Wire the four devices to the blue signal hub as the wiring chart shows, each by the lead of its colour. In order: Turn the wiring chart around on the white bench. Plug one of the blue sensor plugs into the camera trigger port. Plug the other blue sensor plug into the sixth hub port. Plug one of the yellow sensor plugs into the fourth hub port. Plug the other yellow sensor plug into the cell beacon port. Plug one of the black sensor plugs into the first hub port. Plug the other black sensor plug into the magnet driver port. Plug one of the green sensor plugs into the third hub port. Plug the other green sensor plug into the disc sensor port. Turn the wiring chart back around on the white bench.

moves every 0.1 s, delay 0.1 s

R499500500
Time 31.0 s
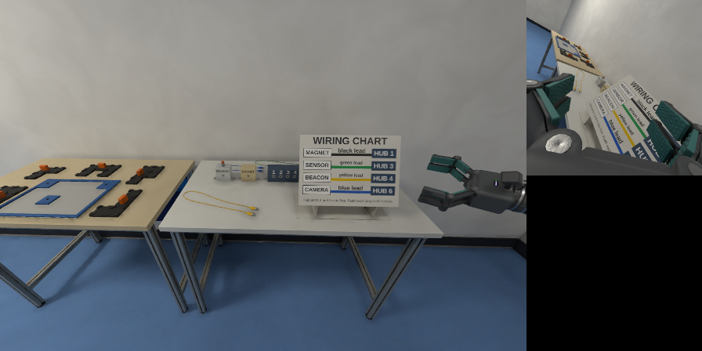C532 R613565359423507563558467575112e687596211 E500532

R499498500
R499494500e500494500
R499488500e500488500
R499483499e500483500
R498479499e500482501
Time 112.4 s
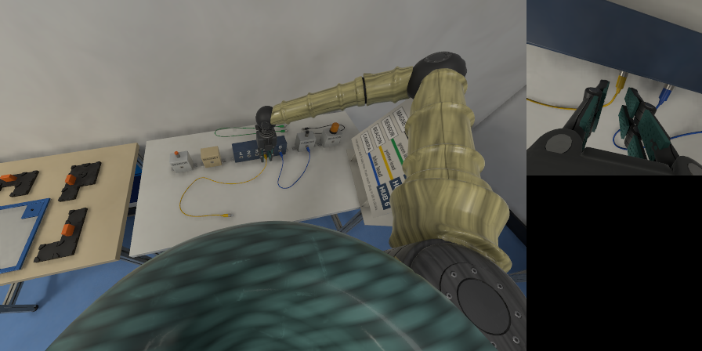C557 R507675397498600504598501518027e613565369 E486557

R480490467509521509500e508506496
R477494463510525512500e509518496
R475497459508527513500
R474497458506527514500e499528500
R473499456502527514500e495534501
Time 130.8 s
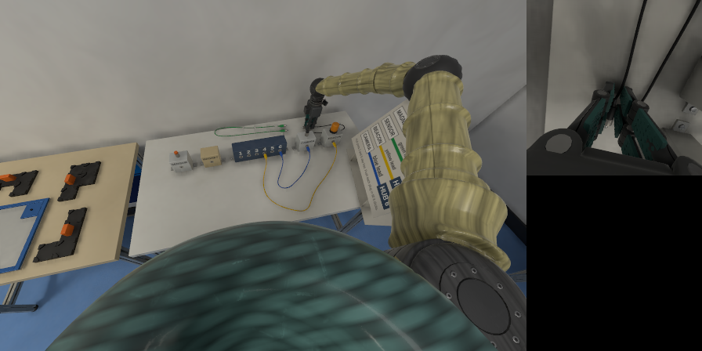C557 R572688463500600500520500402012e612567369 E486557

R500468499e510486495
R501465500
R499463500
R499458500500501500500
R499455498501503500500
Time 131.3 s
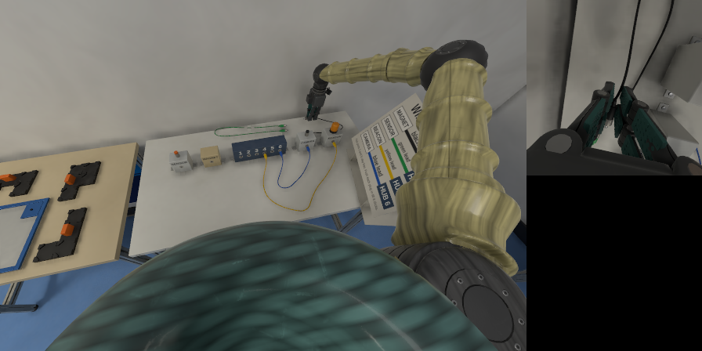C557 R572671463500600500520500402012e616557366 E486557

R499454498504509500500e514473488
R498455497506514500500e516474486
R497457496509519501500e518472483
R497460496512524502500e518471482
R497461495513526503500e517471481
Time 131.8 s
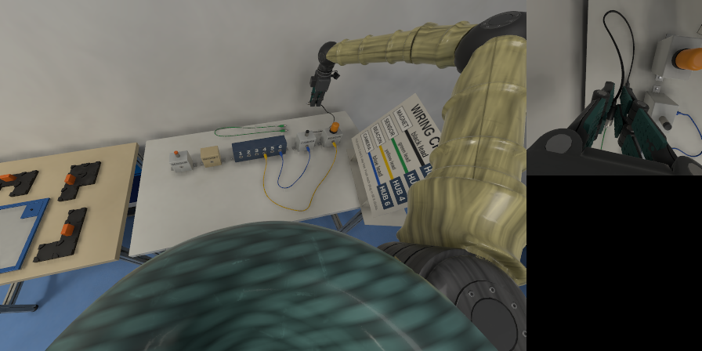C557 R571647462500599510500510401012e624542359 E486557

R497461495513526504500e517474480
R496461495513526506500
R496461496513525508500
R497462495513525509500e515481480
R497461495513525510500e515484480
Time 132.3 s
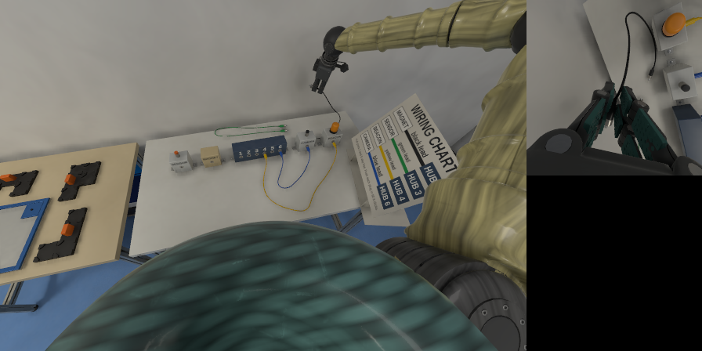C557 R570628460502595532457530415012e633528349 E486557

R497461495514524511500e515487481
R496460496514524512500e515490482
R496462495514523513500e515494483
R496462496514522514500e515496483
R497461496513519514500e514497484
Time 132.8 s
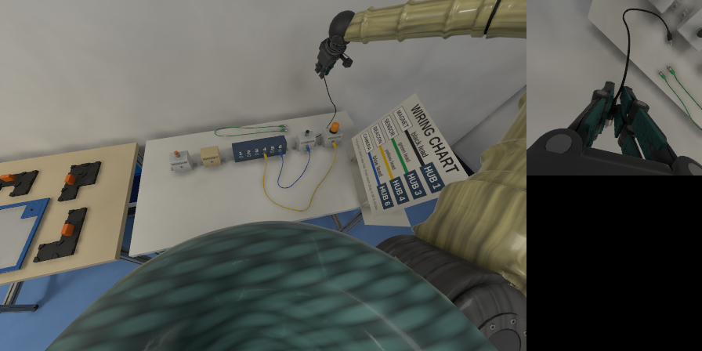C557 R568605458503582557416533456012e642522339 E486557

R498461496511516513500e512498486
R498462497508511510500e509497489
R498464498505507506500e505494491
R498467500e501492494
R499473500501501501500
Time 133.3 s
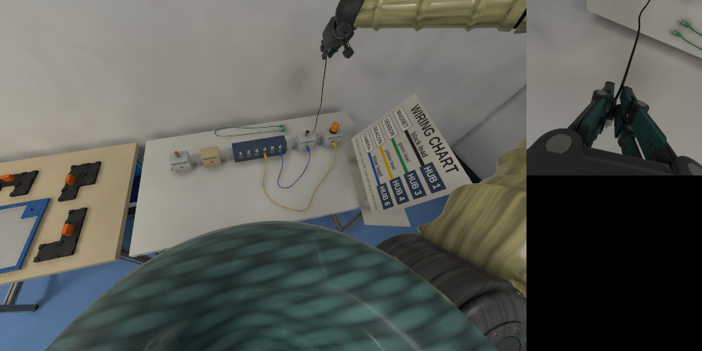C557 R567585456503572570403519485012e647520331 E486557

R499480500
R499487499
R499493500
R499498500
hold
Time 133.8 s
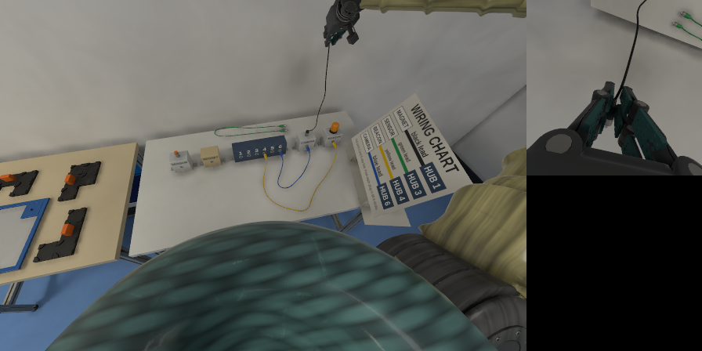C557 R567575456503571570403519486012e647517330 E486557

hold
hold
hold
hold
R498499499
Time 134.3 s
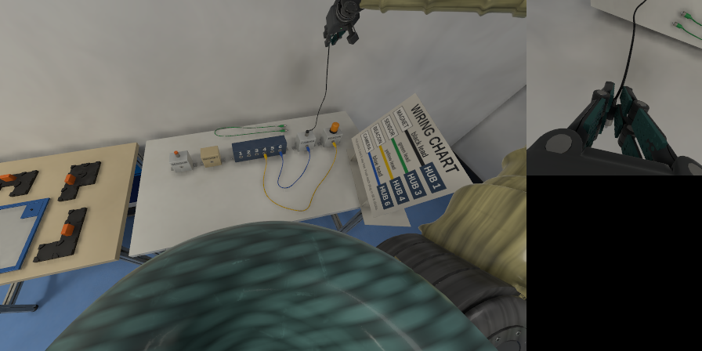C557 R567576456503571570403519486012e647517330 E486557

hold
hold
hold
hold
hold
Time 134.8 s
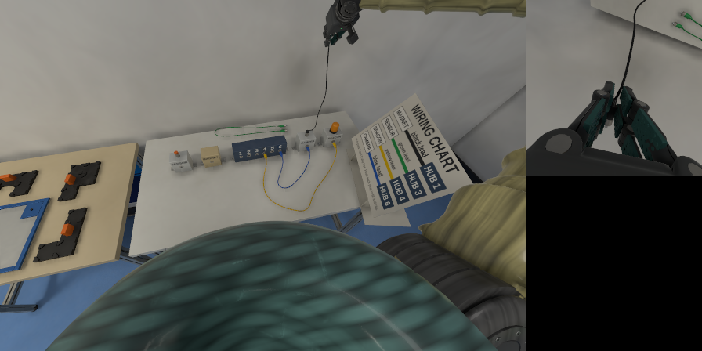C557 R567575456503571570403519486012e647517330 E486557

R499495499
R498488499
R497479499
R496472499
R495464498e497490496
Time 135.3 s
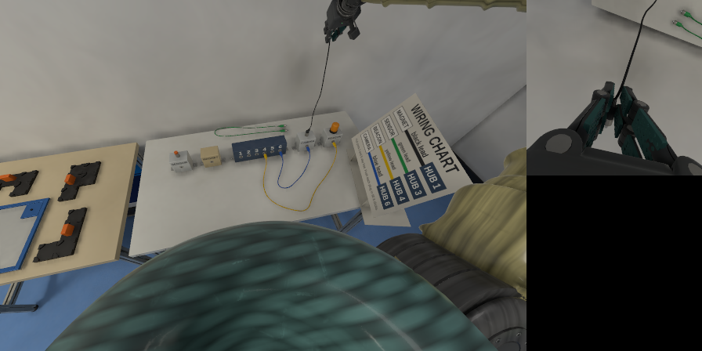C557 R566571456503571570403519486012e647515329 E486557

R493458496e497489496
R487455491500500501500
R479453486500500502500
R468457478500499503500
R459461471500498504500e491483495
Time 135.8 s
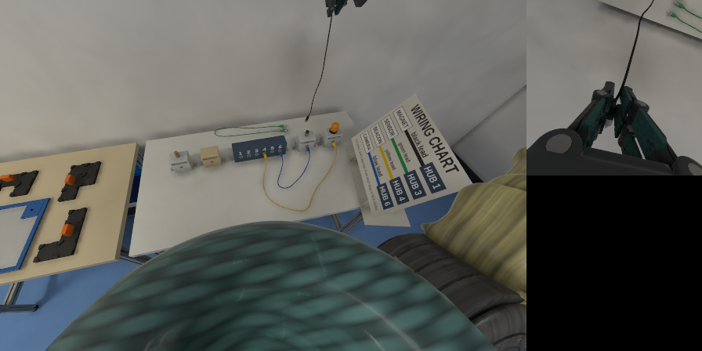C557 R561549452502571570402517486012e644507326 E486557

R455471467499498505500e491486497
R454481466498497506500e490486498
R453491466498497506500e490487500
R453496465498497506500e490489502
R452500465497497507500e489490503
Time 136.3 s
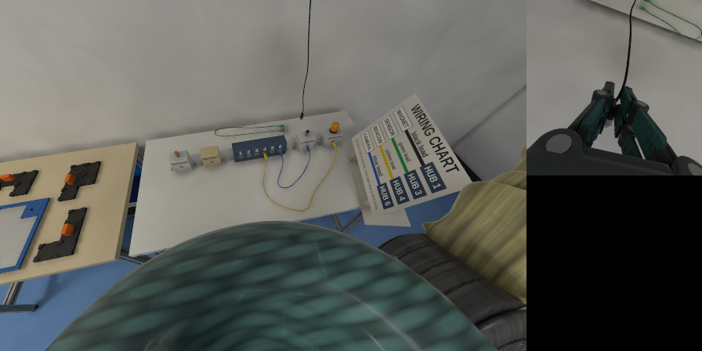C557 R537535435492572569402508481012e639499325 E486557

R452501465497497507500e487490503
R452501465497497507500e486489504
R452500465498497507500e485489504
R452500466498497507500e483488505
R453501465497497507500e481488505
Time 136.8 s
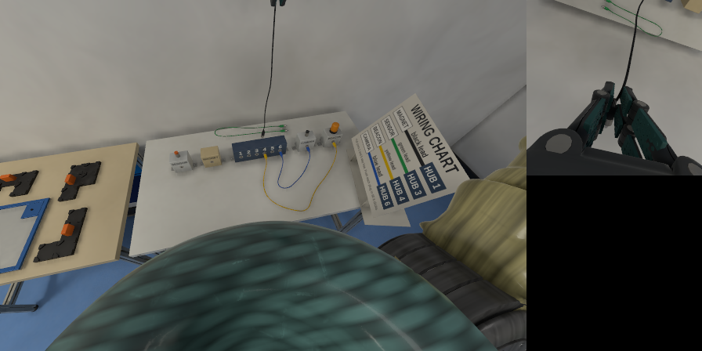C557 R512535416480573566403495477012e631492326 E486557

R452501465497497507500e480487505
R452501465498497506500e478488506
R452500466498497507500e477488506
R452501466498497507500e476487506
R452504465497496507500e474488507
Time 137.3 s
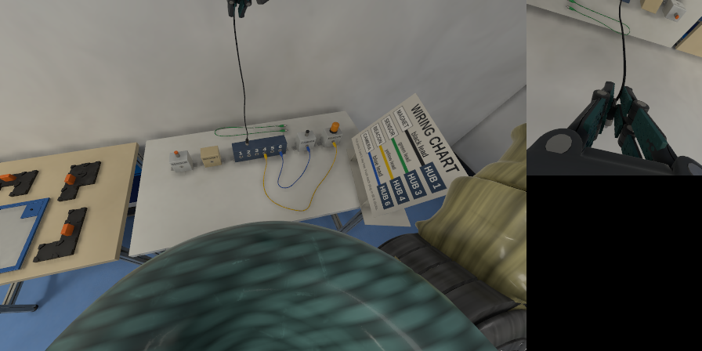C557 R486535398469572562405483473012e619485329 E486557

R452509465497496506500e471489508
R452514466496497506500e469491510
R452520467495497506500e466493513
R452523466495496506500e464494514
R453525467494496506500e462496514
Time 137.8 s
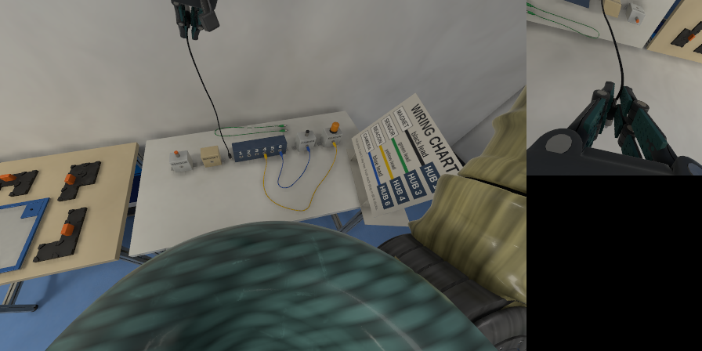C557 R461541379458572556409471469012e602478334 E486557

R452526466494497506500e459498515
R452526466494497506500e457500515
R452527466495496506500e456501515
R453526467495496506500e456503515
R459526471495497505500e459506514
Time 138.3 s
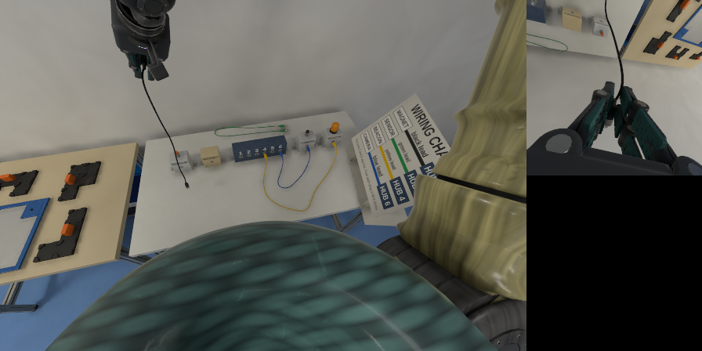C557 R438553363449572547414460468012e579476341 E486557

R466525476496498504500e465509513
R477524483497498504500e474510511
R486522490e482509510
R494518496
R498515499
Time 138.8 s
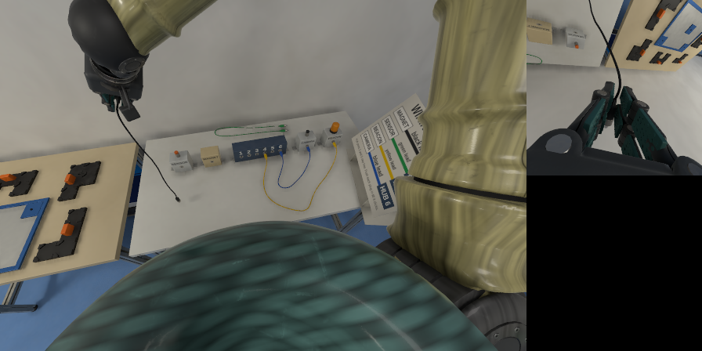C557 R419567350442571539419451467012e562480347 E486557

R500511500
R500507500
hold
hold
hold
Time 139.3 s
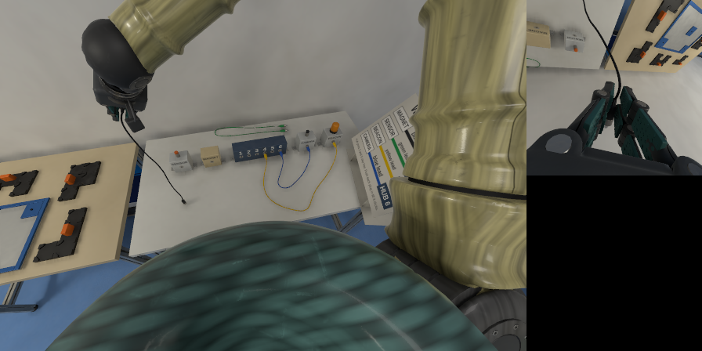C557 R418573350441571539419451467012e559482349 E486557

hold
R500500500
R501500500
hold
hold
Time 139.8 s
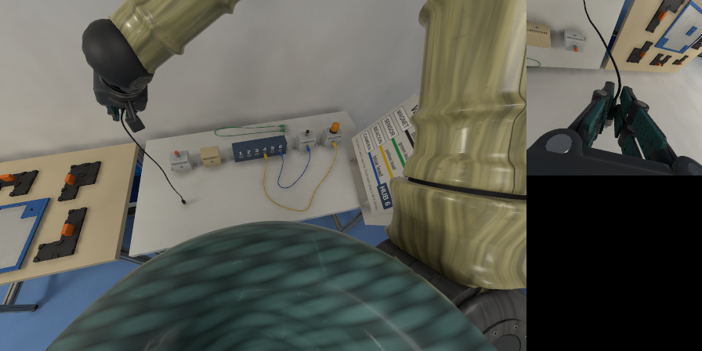C557 R419573350441571539419451467012e560482349 E486557

R500500500
hold
R500500500
R504500501
R508500503
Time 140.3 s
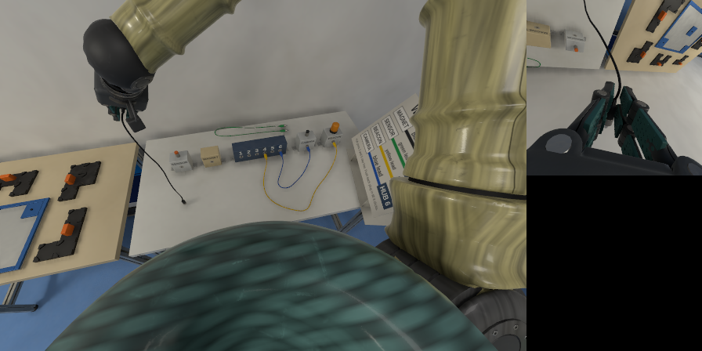C557 R419573350441571539419451467012e560482349 E486557

R515500507501501499500
R523502510502501497500
R529503514503501497500
R534506518503502496500e528502499
R538511522503503495500
